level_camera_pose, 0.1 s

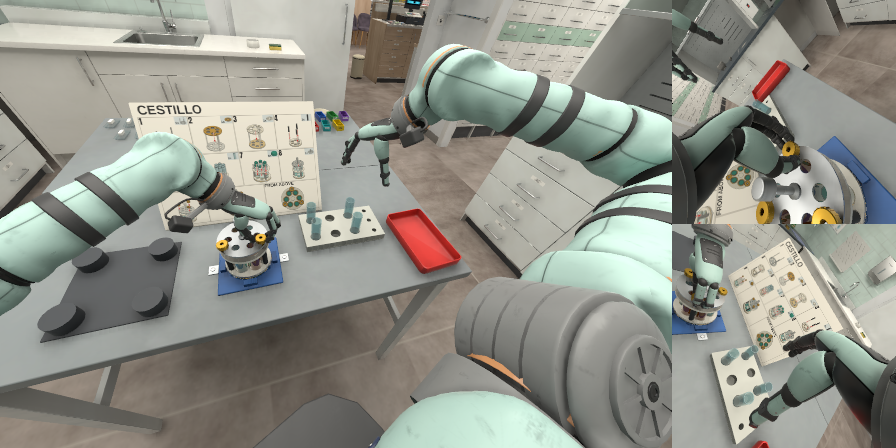R 82 255 402, 0 100 0, -74 0 68, 81, tips 13 -10 103, 20 89 104, 6 90 105. L -123 380 318, 0 100 0, -95 0 -31, 16, tips 12 -26 104, 20 -55 105, 5 -55 104. Base. Camera 495, 7 71 70, 100 -9 0
R520564351500600500426500568081t500500500i500500500m500500500 L469595329500600500405500469016t500500500i500500500m500500500 B500500500

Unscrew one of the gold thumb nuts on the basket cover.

Rm499500500 L469595329500600499422499438001t501494498i499503499m500503499
